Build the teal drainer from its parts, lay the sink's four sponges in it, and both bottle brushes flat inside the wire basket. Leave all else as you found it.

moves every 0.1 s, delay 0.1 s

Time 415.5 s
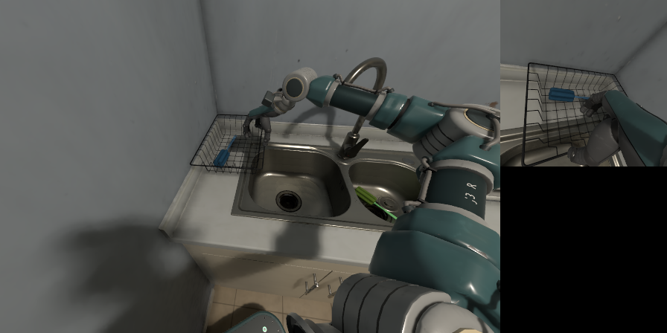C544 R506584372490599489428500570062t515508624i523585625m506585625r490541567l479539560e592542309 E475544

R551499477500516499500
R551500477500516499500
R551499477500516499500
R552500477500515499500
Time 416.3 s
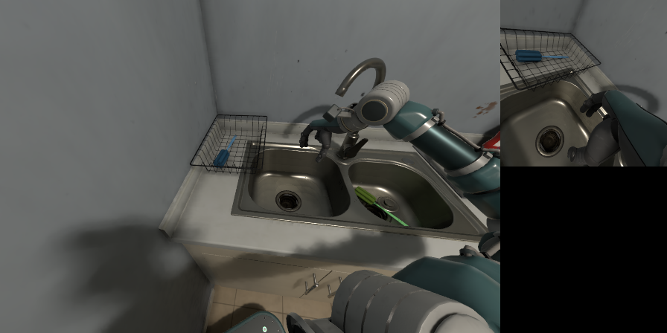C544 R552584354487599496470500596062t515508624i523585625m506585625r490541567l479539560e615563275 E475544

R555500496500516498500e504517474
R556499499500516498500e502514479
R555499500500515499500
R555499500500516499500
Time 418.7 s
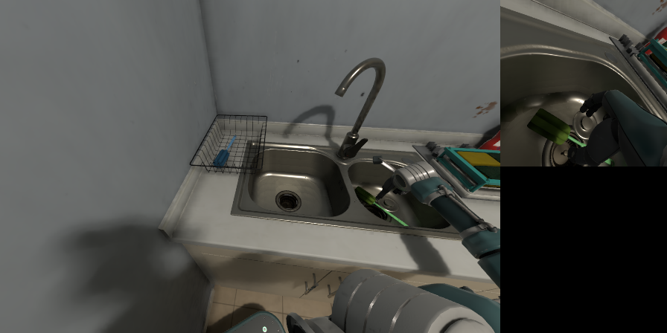C544 R636639353495600506580500560062t515508624i523585625m506585625r490541567l479539560e615582251 E475544

hold
hold
hold
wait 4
R494508506500499500500
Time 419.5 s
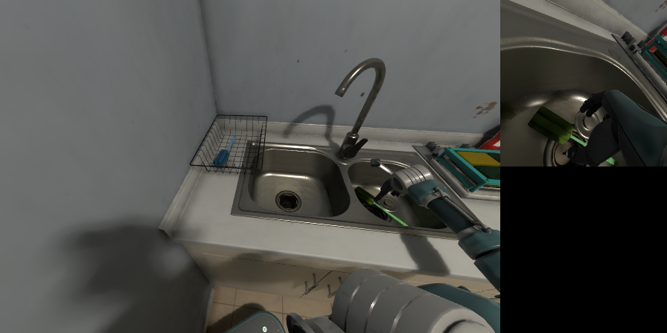C544 R636641353495600506580500560062t515508624i523585625m506585625r490541567l479539560e615583251 E475544

R489517512500498500500
R490523511500498500500
R495523505
R498521500
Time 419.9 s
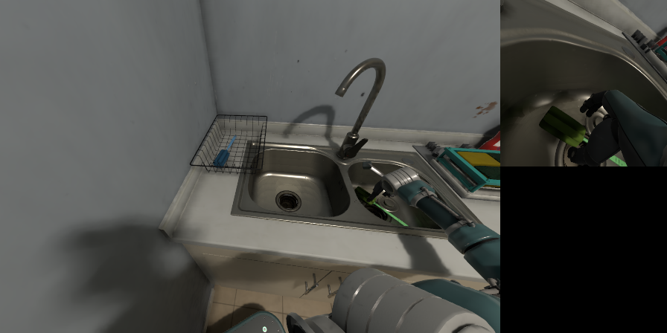C544 R633649356495600506578500562062t515508624i523585625m506585625r490541567l479539560e614583255 E475544

R498516500t500503500i500496500m500497500
R499512500t500509500i500491500m500492500
R499508500t500512500i500488500m500488500e498506503
R499505499t500511500i500488500m500488500
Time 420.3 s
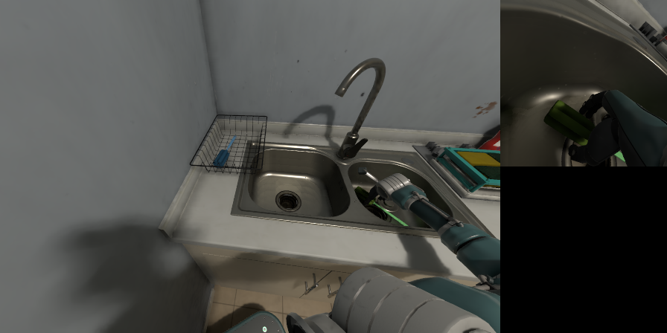C544 R633655357495600506578500562055t515512624i523581625m506582625r490541567l479539560e614584258 E475544

Rt500510500i500489500m500488500
Rt500510500i500489500m500488500
Rt500511500i500488500m500487500
Rt500505499i500497499m500497499r500500499
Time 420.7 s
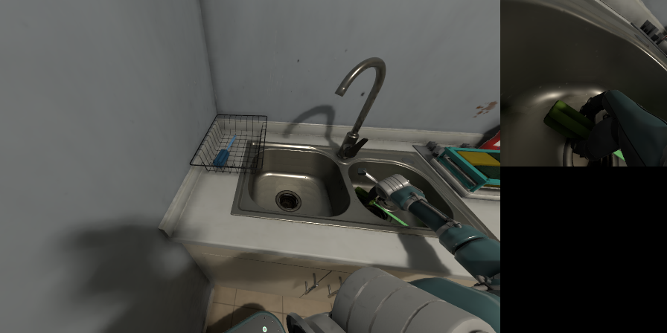C544 R633656357495600506578500562030t515522625i524567626m506566626r490541567l479539560e614585258 E475544

Rt501515497i499492498m500492497r500500497l500501498
Rt502524493i498488496m499489495l500500497
Rt502525493i498487497m499487496r500500497
Rm499490496r500500497l501500497
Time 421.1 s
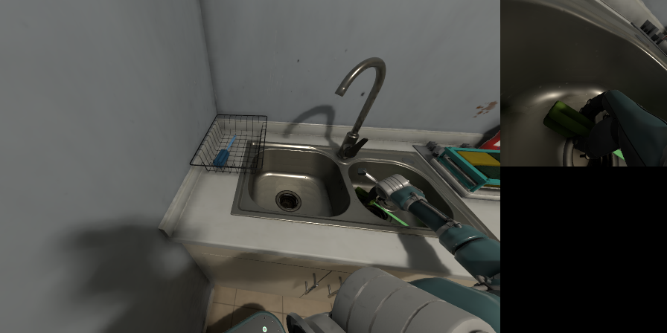C544 R633656357495600506579500562017t515530624i524562625m506561625r490540564l479539558e614585258 E475544

Rr500500497
Ri499491497r500500497l501501498
Ri499490497m500491497r500500497l500500498
R499498500l500500498
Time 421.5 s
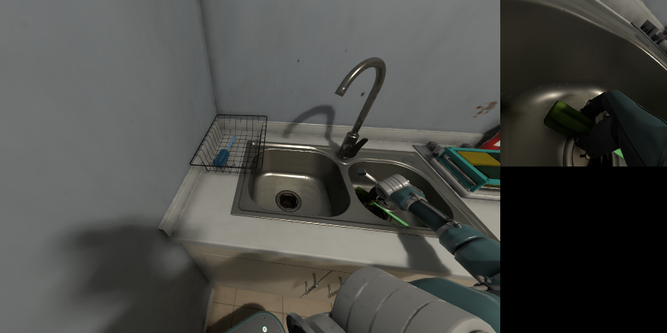C544 R633656357495600506579500562013t515532623i523561625m506560625r490540561l479540555e614585258 E475544

R499493500t502517494m500491496r500501497l500500498
R499486499t502518494i498490497l500501498
R499477499m499491496
R499470499r499501499l500501499
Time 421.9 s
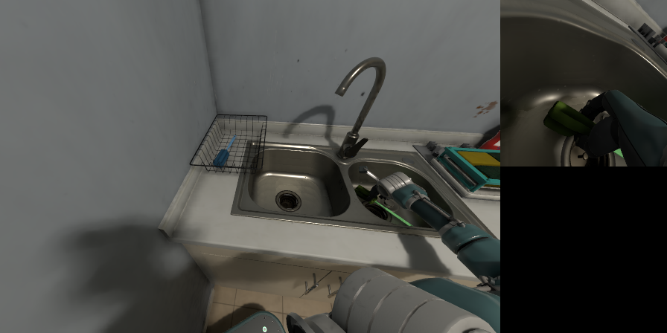C544 R633653357495600506579500562012t515532623i523560625m507559625r490541557l479540552e614584257 E475544

R499459499m499491496l500501499
R499450499r500501499e502494496
R499445499r500501499e502494498
R498445499500499500500e502493500
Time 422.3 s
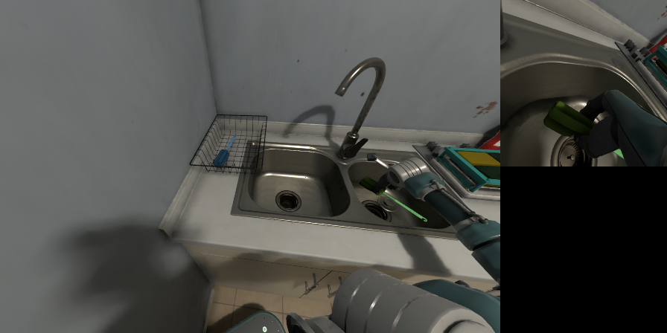C544 R633635357495600506579500562012t515532623i523560625m506559625r490542556l478541551e615581255 E475544

R495446498500497499500e502493501
R490449497499494499500e502493500
R478459494499489499500e501497498
R467470491499484499500e500501495
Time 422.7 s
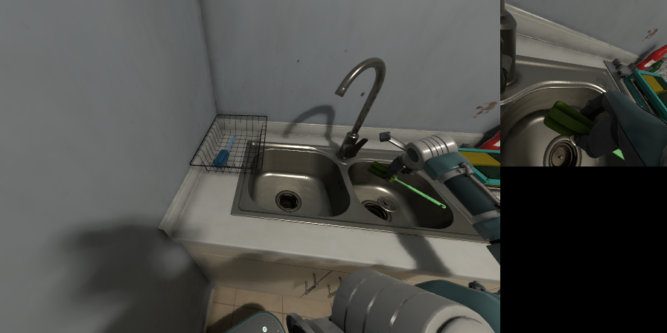C544 R630613356496600505575500567012t515532623i523560625m506559625r490543556l478541551e616579254 E475544

R460481488499481499500
R457487487499481500500
R455490487499481500500
R454490487499481499500e499503495
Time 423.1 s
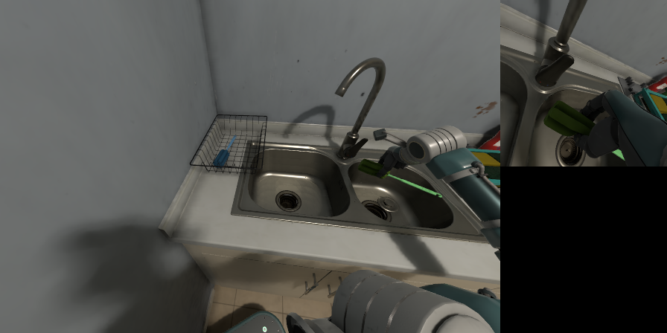C544 R616606352496600503557500582012t515532623i523560625m506559625r490543556l478541551e616579250 E475544

R455490487499481499500e499504496
R455490487499481499500e500502497
R455490487499481499500e500501500
R455490487500481499500
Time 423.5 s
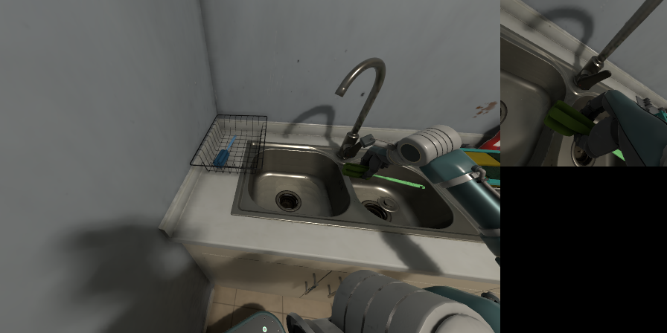C544 R595602347497600501530500596012t515532623i523560625m506559625r490543556l478541551e616580248 E475544

R454490488500480499500
R454490487499480499500e501497507
R455490487499481499500e501498509
R455490488500481499500e501496511
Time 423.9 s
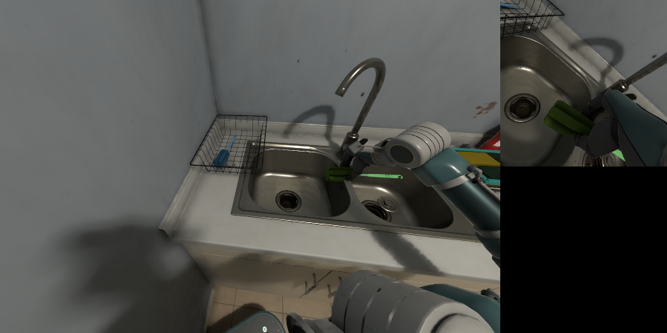C544 R576598342499600500502500600012t515532623i523560625m506559625r490543556l478541551e616579250 E475544

R454490491500481499500e501491517
R454490496500481500500e500487524
R455490505500481500500e499483532
R456489513500481499500
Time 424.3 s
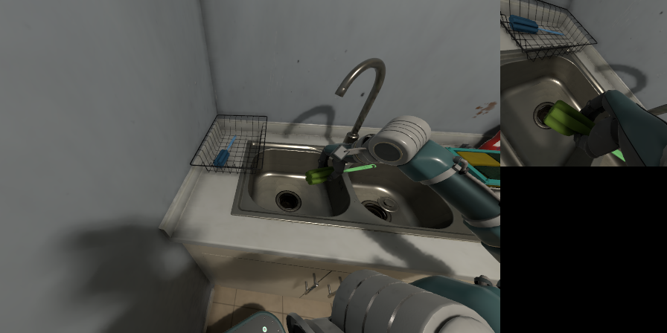C544 R558594339500600500475500597012t515532623i523560625m506559625r490543556l478541551e617575258 E475544

R458489521501481499500
R460490525501481499500
R462490526501481499500
R462490526501481499500
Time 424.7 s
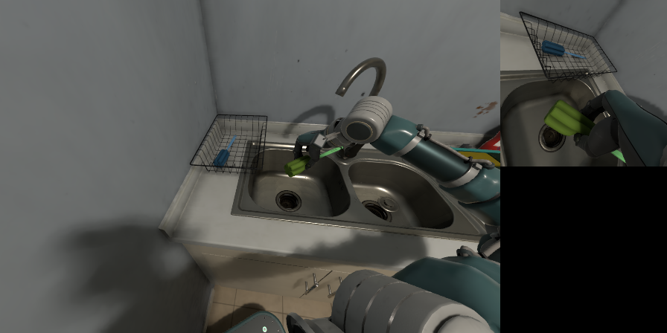C544 R541589349502600501449500586012t515532623i523560625m506559625r490543556l478541551e615564275 E475544

R462490525501481500500
R462490525501481500500
R463490525501482500500
R462489525502482500500e474473533
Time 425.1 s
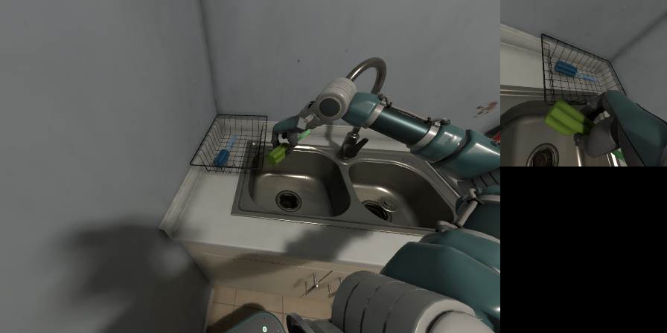C544 R526586360503600502427501569012t515532623i523560625m506559625r490543556l478541551e608552292 E475544

R462489525502481500500
R463489525502481499500
R463491525502481499500
R462490525502481500500
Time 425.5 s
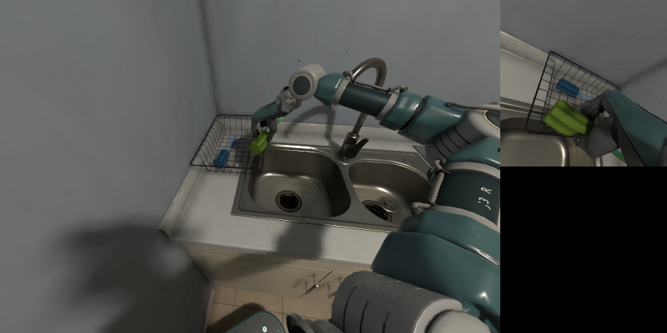C544 R512582370503600504413501550012t515532623i523560625m506559625r490543556l478541551e596541306 E475544

R463490524502481500500
R465493523501482500500
R472500518501486500500
R481507512501490500500e476500513
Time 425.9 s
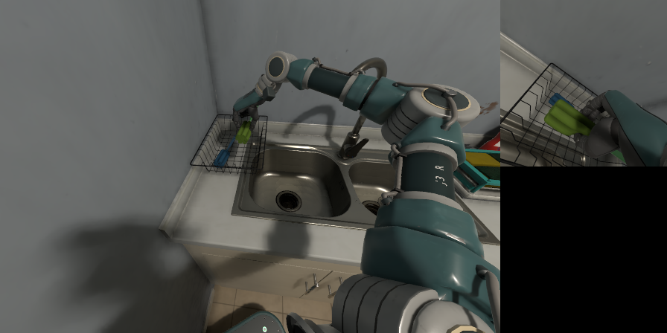C544 R496579382502600506402500522012t515532623i523560625m506559625r490543556l478541551e579537318 E475544

R491506505501494500500e488501506
hold
R500499498501500500500
hold
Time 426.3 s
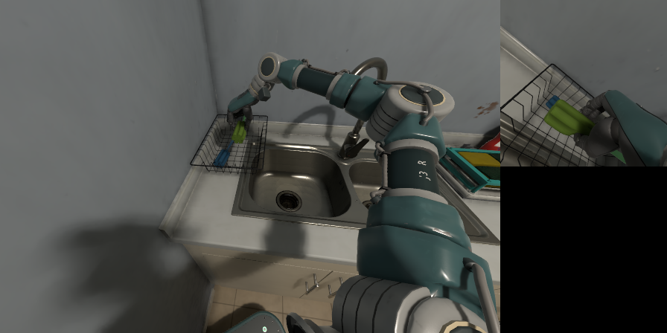C544 R492581385501600507401500515012t515532623i523560625m506559625r490543556l478541551e573537322 E475544

hold
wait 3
R500499497
hold
hold
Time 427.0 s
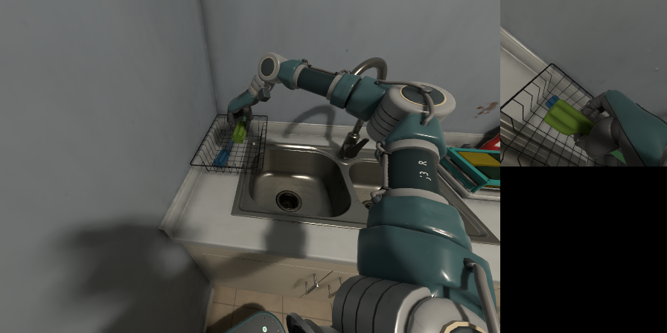C544 R492581385501600508401500515012t515532623i523560625m506559625r490543556l478541551e573537322 E475544

hold
R501519499501501500500
R502539499
R503550499501502500500
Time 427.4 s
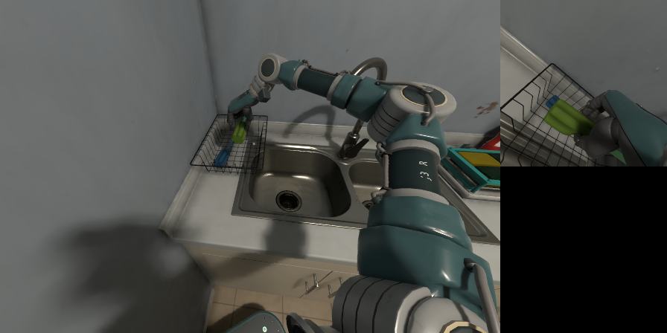C544 R493583385501600508401500516012t515532623i523560625m506559625r490543556l478541551e574538322 E475544

R502547499501502500500e504517501
R501542498e502514501
R500536498e499512502
R499530498e498511502
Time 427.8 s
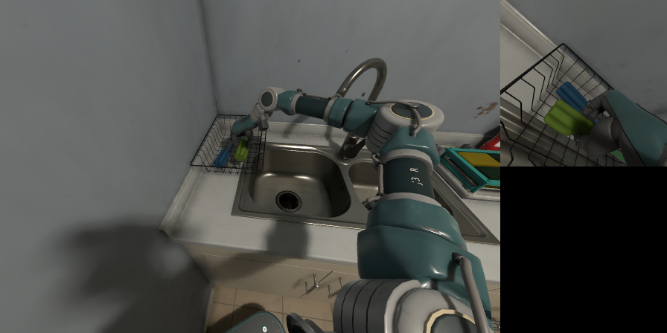C544 R494604384502600509402500518012t515532623i523560625m506559625r490543556l478541551e575546322 E475544

R499525499r500501500
R499517498t501509497i500498498m500499498r500500502l500499501
R500510499t501493500i501511500m500512500r500499503l501498505
R500504498t500482501i500518500m500519500r500498508
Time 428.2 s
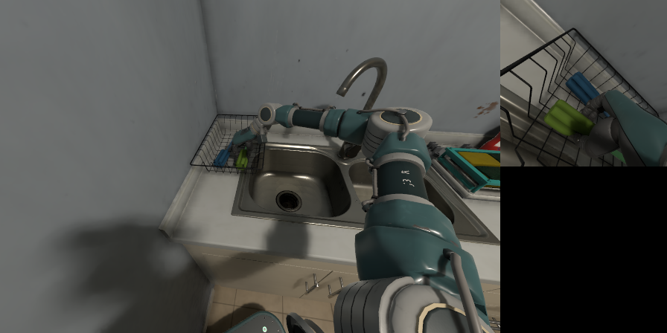C544 R494614384502600509402500518014t515532624i523561625m506560625r490543556l478541551e575549323 E475544

Rt501482501i500518500m500519500r500499504l500499504
Rt501486500i500513500
Rt500494500i500505500m500505500r500500502l500500502
Rt500499500i499500500m501500500
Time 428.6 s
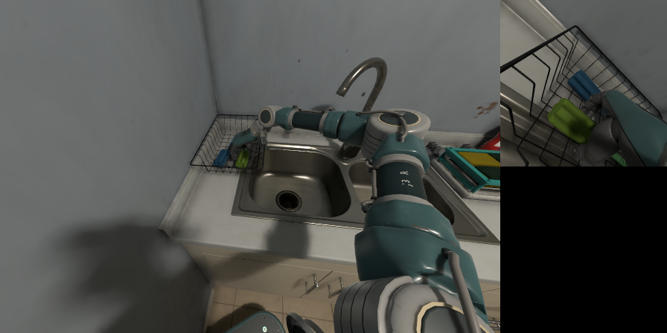C544 R494615384502600509402500518051t515514625i524580625m506580625r490541562l478539556e575550323 E475544

Rt500502500i500498500m500499500l501500502
Ri500499500r500500502
Rl500500502
R499497499r500499501l500500501
R499488499
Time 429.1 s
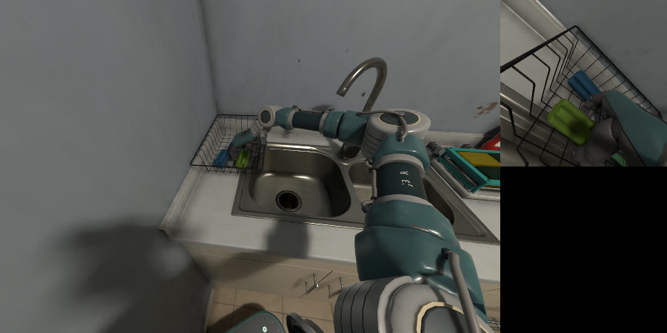C544 R494615384502600509402500518055t515512624i524581625m506582625r490541565l479539559e575550323 E475544

R499476499
R500462498
R500452497e501481497
R499446495
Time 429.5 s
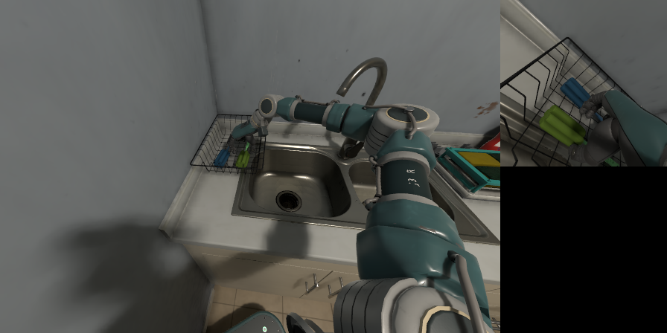C544 R494604384502600509402500518055t515512624i524581625m506582625r490540566l479539559e575547322 E475544

R498446490
R497454477
R495463462e515486488
R493475451e518488486
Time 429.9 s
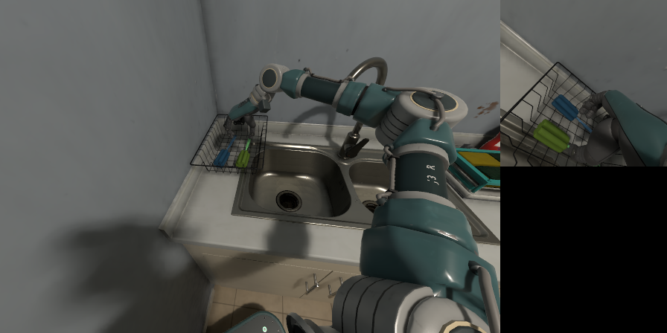C544 R493584378502600509402500518055t515512624i524581625m506582625r490540566l479539559e578539320 E475544

R493484449e517492487
R495493466
hold
R499500498
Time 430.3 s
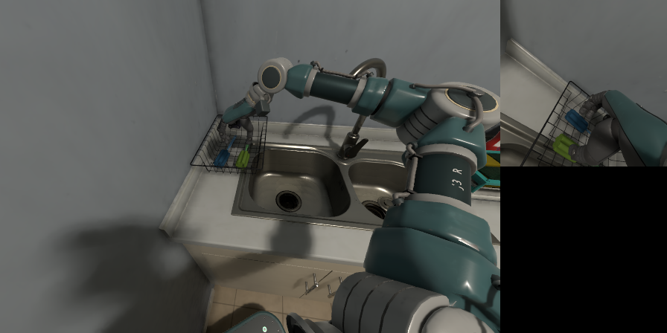C544 R490578363502600510402500518055t515512624i524581625m506582625r490540566l479539559e584535315 E475544

R499500499500500500500
hold
hold
hold
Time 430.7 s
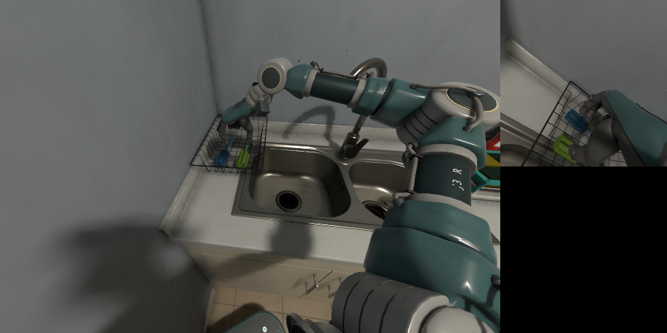C544 R490578362502600509402500518055t515512624i524581625m506582625r490540566l479539559e584535315 E475544

hold
hold
hold
hold
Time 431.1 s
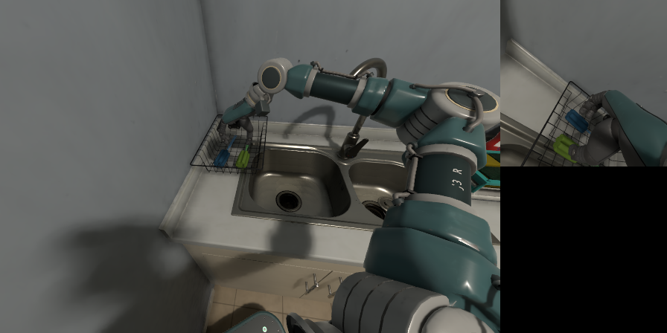C544 R490578362502600509402500518055t515512624i524581625m506582625r490540566l479539559e584535315 E475544

hold
hold
hold
hold
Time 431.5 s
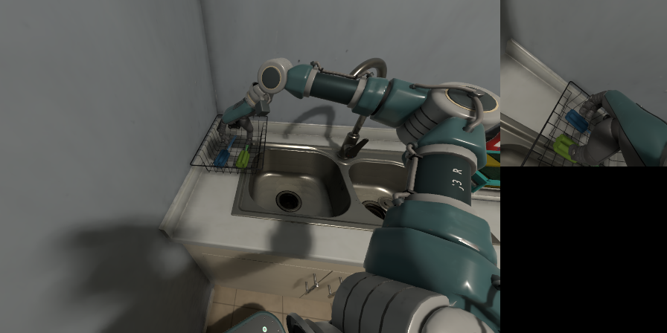C544 R490578362502600509402500518055t515512624i524581625m506582625r490540566l479539559e584535315 E475544

done
